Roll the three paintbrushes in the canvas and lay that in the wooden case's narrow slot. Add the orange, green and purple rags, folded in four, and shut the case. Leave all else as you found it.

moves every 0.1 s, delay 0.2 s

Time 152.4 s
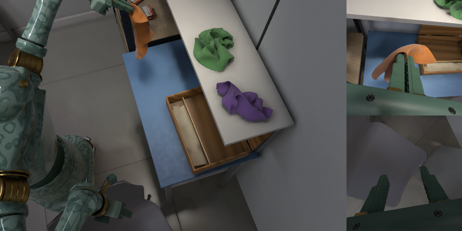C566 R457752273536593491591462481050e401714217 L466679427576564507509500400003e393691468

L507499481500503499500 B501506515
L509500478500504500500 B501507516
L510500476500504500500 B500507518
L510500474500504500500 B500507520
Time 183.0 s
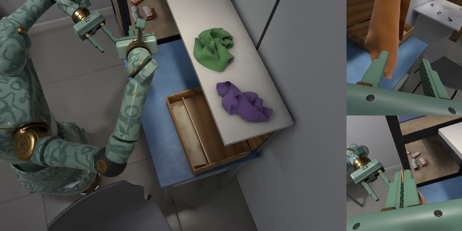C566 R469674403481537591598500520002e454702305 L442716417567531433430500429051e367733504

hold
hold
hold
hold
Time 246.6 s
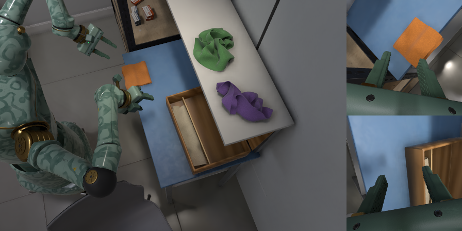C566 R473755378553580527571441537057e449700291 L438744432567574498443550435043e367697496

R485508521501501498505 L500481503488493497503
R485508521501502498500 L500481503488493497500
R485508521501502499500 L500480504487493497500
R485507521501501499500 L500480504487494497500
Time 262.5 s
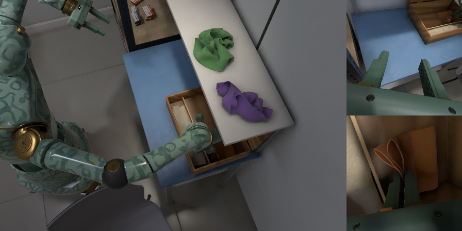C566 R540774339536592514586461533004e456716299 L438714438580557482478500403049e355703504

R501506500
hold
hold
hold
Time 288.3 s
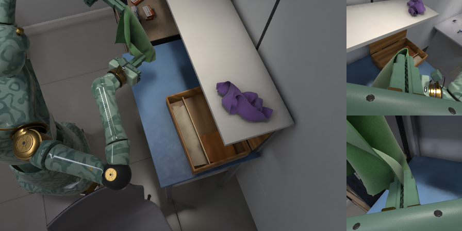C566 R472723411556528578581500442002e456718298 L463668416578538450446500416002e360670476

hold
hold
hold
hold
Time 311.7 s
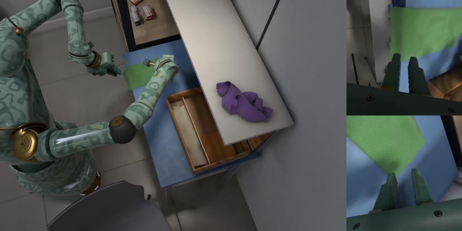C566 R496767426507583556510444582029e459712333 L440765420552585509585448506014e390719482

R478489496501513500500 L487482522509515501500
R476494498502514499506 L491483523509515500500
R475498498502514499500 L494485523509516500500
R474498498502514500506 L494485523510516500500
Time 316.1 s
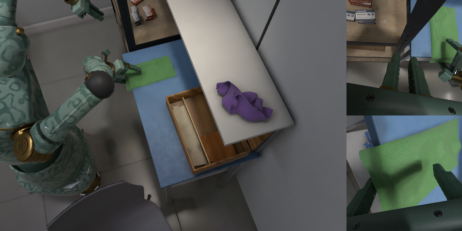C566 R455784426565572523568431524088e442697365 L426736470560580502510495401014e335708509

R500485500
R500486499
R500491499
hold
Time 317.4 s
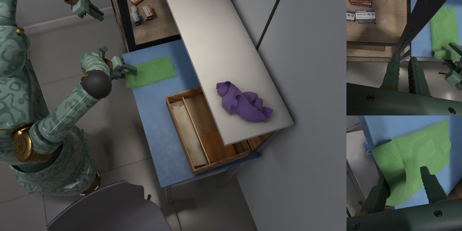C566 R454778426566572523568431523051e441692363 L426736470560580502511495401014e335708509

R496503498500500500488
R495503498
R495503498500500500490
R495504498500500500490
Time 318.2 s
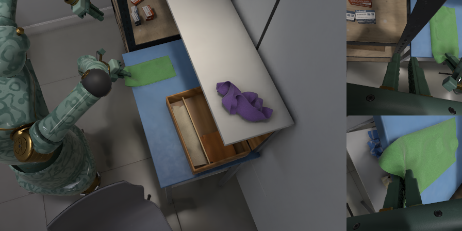C566 R451781425566572523568431524006e440694365 L426736470560580502511495401014e335708509

R498502499
L500500500
hold
hold
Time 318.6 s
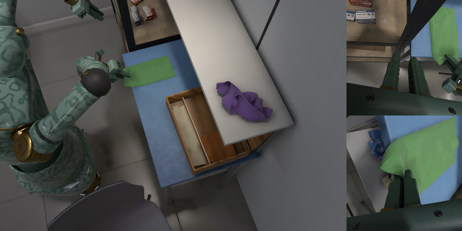C566 R450782424566572523568430523003e440694366 L426736470560580502511495401014e335708509

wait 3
R498493499499500503500
R497484499498500505500
R497479499498500506500
R497477499498500505500
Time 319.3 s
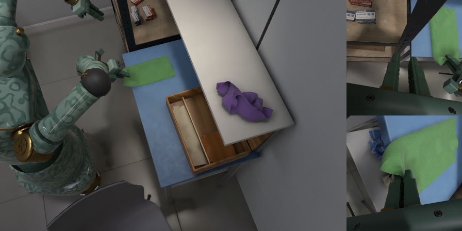C566 R449780424564573522569432524003e440693365 L426736470560580502511495401014e335708509

R497477499498500505500
R497478499498500505500
R497479499498500505500
R497478499499500505500
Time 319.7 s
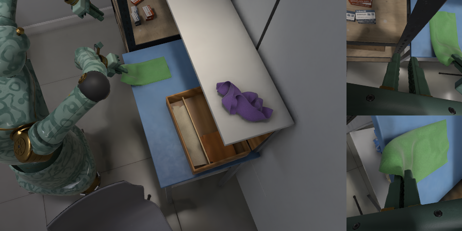C566 R448771424559579520574438526003e441688359 L426736470560580502510495401014e335708509

R497477499499500505500
R498478498498500504500
R498478499498500504500
R497478499499500504500
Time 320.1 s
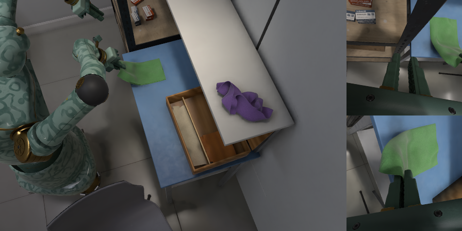C566 R447762423553583519578444527003e441684354 L426736470560580502510495401014e335708509

R497477499499500504500
R497478498498500504500
R498478499498500505500
R497478499498500505500
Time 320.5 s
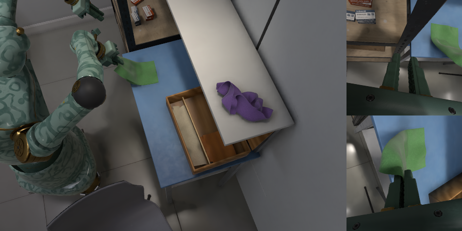C566 R446753423548586517581449528003e440681350 L426736470560580502511495401014e335708509

R497478499499500504500
R497478499499500504500
R497477499498500504500
R498478498498500504500
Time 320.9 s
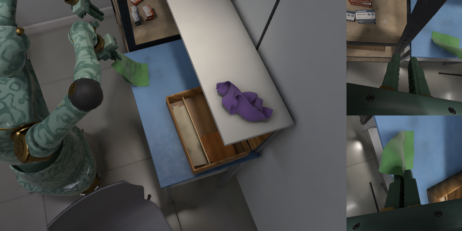C566 R445744423542589515584455529003e438678347 L426736470560580502511495401014e335708509

R497482499499500504500
R497486499499500504500
R497488499499500503500
R497488498498500503500
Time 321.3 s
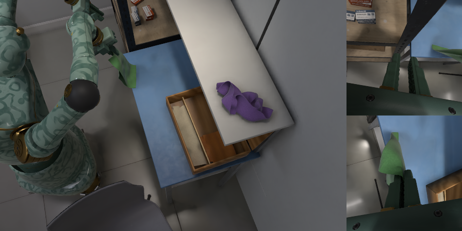C566 R444736422537592514587461530003e437675345 L426736470560580502511495401014e335708509

R497488498498500503500
R496488499499501504500
R496488499499501504500
R497489499499500503500
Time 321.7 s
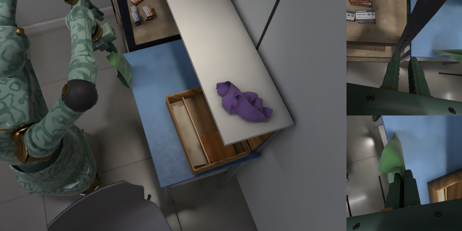C566 R443731422533594511588465531003e436674345 L426736470560580502511495401014e335708509

R498493499
hold
hold
hold
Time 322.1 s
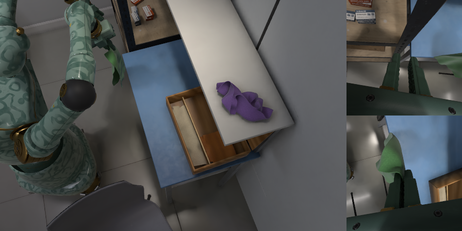C566 R442727422530595511590469531003e435673344 L426736470560580502511495401014e335708509

hold
hold
hold
hold
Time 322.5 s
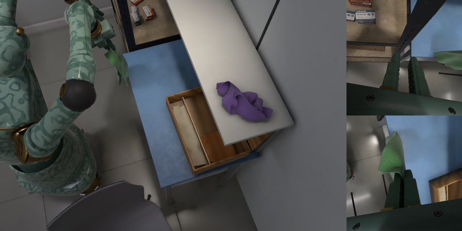C566 R442727422530595511590469531003e435673344 L426736470560580502511495401014e335708509

hold
hold
hold
hold
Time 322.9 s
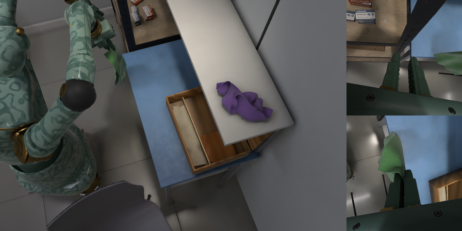C566 R442727422530595511590469531003e435673344 L426736470560580502511495401014e335708509

hold
hold
hold
hold
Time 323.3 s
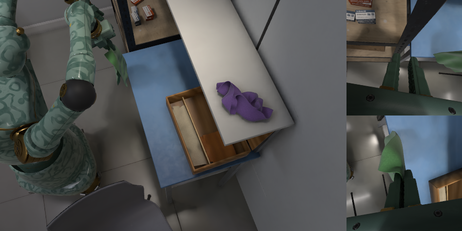C566 R442727422530595511590469531003e435673344 L426736470560580502511495401014e335708509

hold
hold
hold
hold
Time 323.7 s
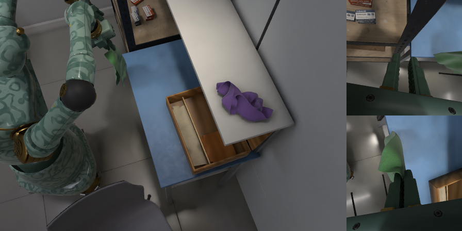C566 R442727422530595511590469531003e435673344 L426736470560580502511495401014e335708509

hold
hold
hold
hold
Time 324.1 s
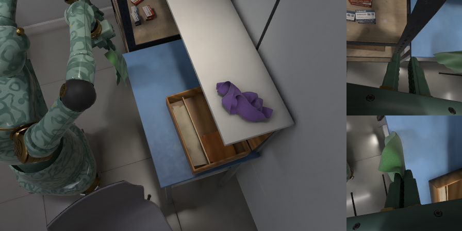C566 R442727422530595511590469531003e435673344 L426736470560580502511495401014e335708509

hold
hold
hold
hold
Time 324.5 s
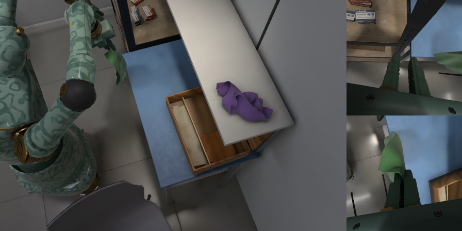C566 R442727422530595511590469531003e435673344 L426736470560580502511495401014e335708509

hold
hold
hold
hold
hold
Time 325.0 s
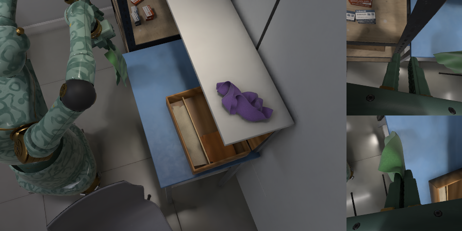C566 R442727422530595511590469531003e435673344 L426736470560580502511495401014e335708509

hold
hold
R497501499500499501500
R494502498
R493503497500499500500
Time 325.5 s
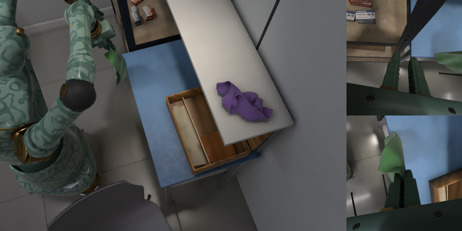C566 R442727422530595511590469531003e435673344 L426736470560580502511495401014e335708509

R493502497500498500500
R493502497
R493503497
R495506498499499500500e505505501
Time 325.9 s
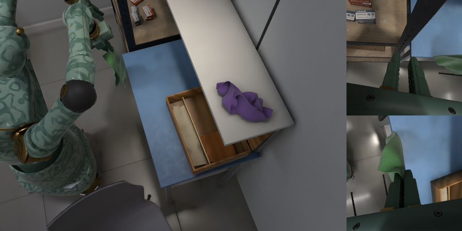C566 R440729421529595511589469533003e435673344 L426736470560580502510495401014e335708509

R498508499e508508502
R500509500500500500500
R500509500
R499509500
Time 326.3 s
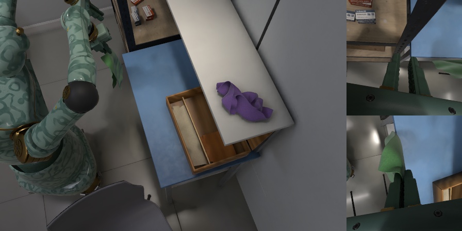C566 R438731420529595511589469535003e437675344 L426736470560580502511495401014e335708509

R500509500
R504506501
R509503502
R512501503
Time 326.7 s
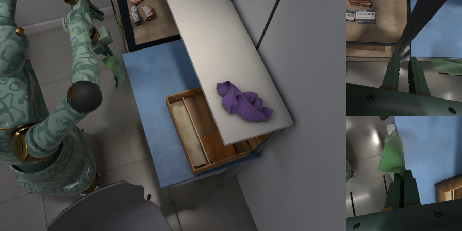C566 R438735421529595511589469534003e438677344 L426736470560580502511495401014e335708509

R512500504501501499500
R511500504
R511500503500501499500
R511501503
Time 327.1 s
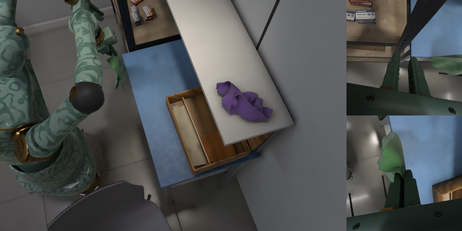C566 R442736422529595511589469534003e439678345 L426736470560580502511495401014e335708509

R512501503500501499500
R512502504
R513504504501500498500
R513505504501500498500
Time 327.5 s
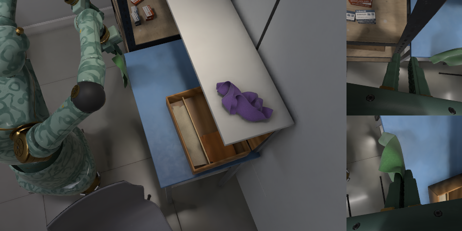C566 R447737423530595511589468532003e440679346 L426736470560580502511495401014e335708509

R514505504501501498500
R513504505501501498500
R513504505
R513505504501500498500
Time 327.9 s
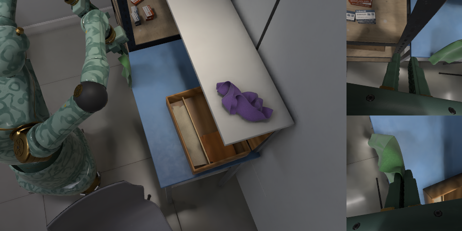C566 R453739425533594512588465532003e441681347 L426736470560580502511495401014e335708509

R514505504501501498500
R513507504501501498500
R512509504501500498500
R512511503501500497500
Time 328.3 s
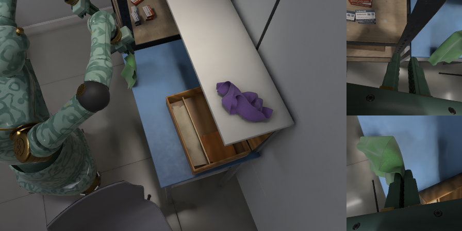C566 R459741427535593512588463530003e442683349 L426736470560580502511495401014e335708509

R512511503501500497500
R512511503
R511511504501500498500
R511511504501500497500
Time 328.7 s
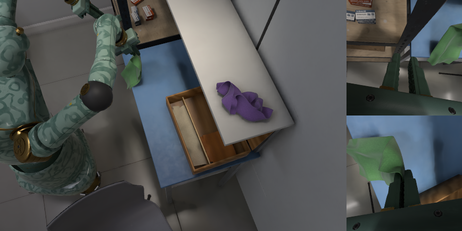C566 R465745429538591513586459530003e444686350 L426736470560580502511495401014e335708509

R512510504
R512511503501500498500
R511511503501500497500
R512511503501500497500
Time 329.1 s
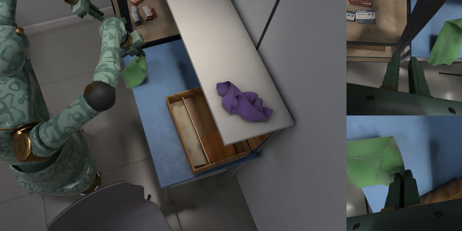C566 R470750430541590514585457529003e445690351 L426736470560580502511495401014e335708509

R510510503501500498500
R507506502
hold
hold
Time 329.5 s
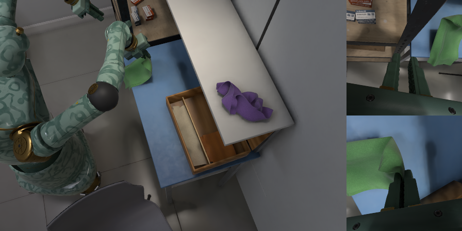C566 R475755432544589515584454529003e447693353 L426736470560580502511495401014e335708509

hold
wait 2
R503500501500500499500
R507501503
R509501504500500499500
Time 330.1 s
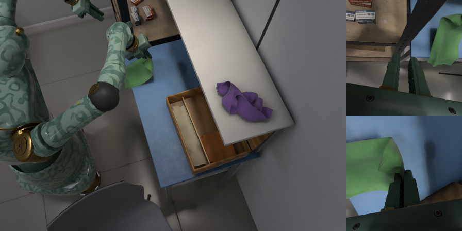C566 R475756432544588515584453529003e447693353 L426736470560580502511495401014e335708509

R509501503501500499500
R509500503
R509501503501500499500
R509501503500500498500
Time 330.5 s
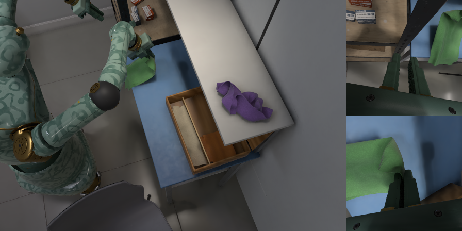C566 R479756433545588516583452529003e447695354 L426736470560580502511495401014e335708509

R508501503
R509501504
R508501503501500499500
R505500502
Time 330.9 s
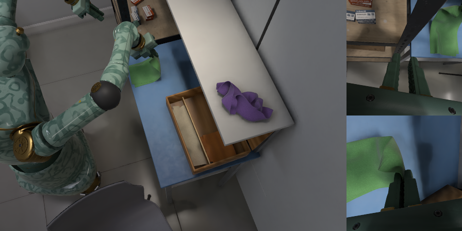C566 R483757435547587516582451529003e447697356 L426736470560580502511495401014e335708509

R502499500
hold
hold
R495503498500500499500
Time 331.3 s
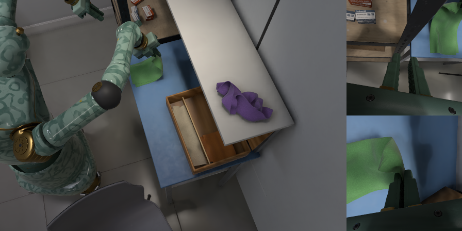C566 R485757436547587517582450528003e448698357 L426736470560580502511495401014e335708509

R490507497501500498500
R488509496501500498500
R488509496501500498500
R487508496501500497500
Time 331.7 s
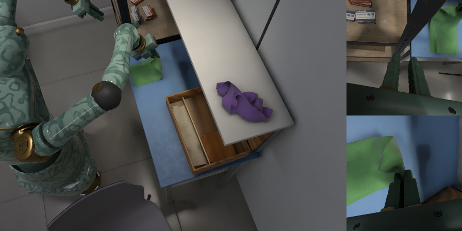C566 R483760435549586517581448528003e448698356 L426736470560580502510495401014e335708509

R485508495501500497500
R484507495501500497500
R484508495501500497500
R484508495501500497500
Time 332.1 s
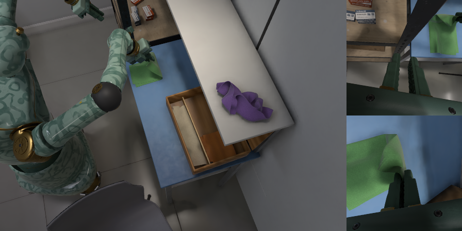C566 R477763433552583518579445527003e448697354 L426736470560580502511495401014e335708509

R485508494501500497500
R486509495501500497500
R487510496501501497500
R488511496501501497500
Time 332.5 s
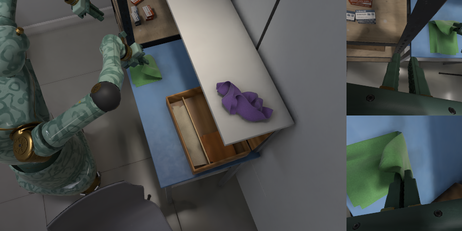C566 R471767431556581520576441526003e448696354 L426736470560580502511495401014e335708509

R488511496501501497500
R487511496501501497500
R488511496501501497500
R490511496501500497500
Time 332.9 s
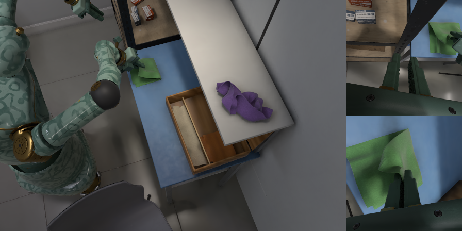C566 R466772430559578520574437524003e447696356 L426736470560580502511495401014e335708509

R492512497
R493512498500500498500
R494511498501500498500
R496508499501500498500
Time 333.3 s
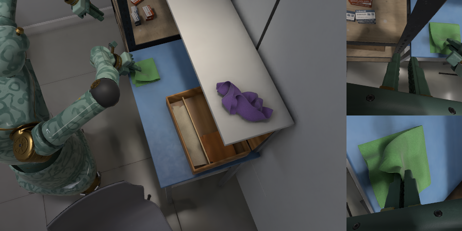C566 R462777429562576521572435524003e447698358 L426736470560580502511495401014e335708509

R498506499
R499505499
R499504499
hold
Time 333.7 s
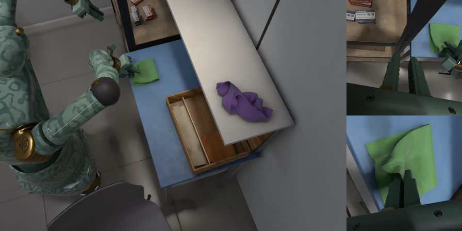C566 R461780428564574521571433523003e446699361 L426736470560580502511495401014e335708509

R500501500
R500501500
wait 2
R497501499
R495501498
R493501497
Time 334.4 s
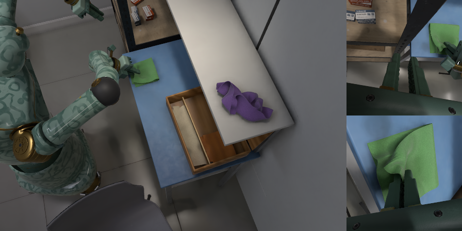C566 R461781428564574521570433523003e446700361 L426736470560580502511495401014e335708509

R492501497
R492501497
R492501497
R493501498
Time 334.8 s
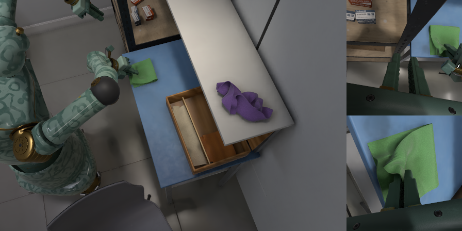C566 R459781428564574521570432523003e446700361 L426736470560580502511495401014e335708509

R492501498
R492501497
R492501497
R493501497
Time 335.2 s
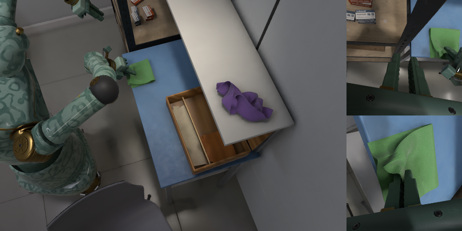C566 R456781427564574521570432523003e445699362 L426736470560580502511495401014e335708509

R493501497
R492501497
R493501498
R495501498
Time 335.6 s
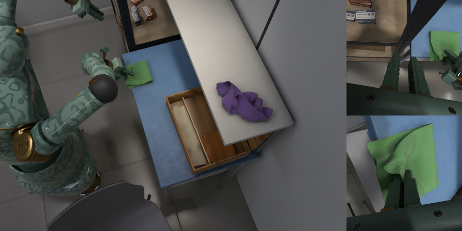C566 R453781426564574521570432523003e445698362 L426736470560580502511495401014e335708509

hold
hold
hold
R499498499500500500500
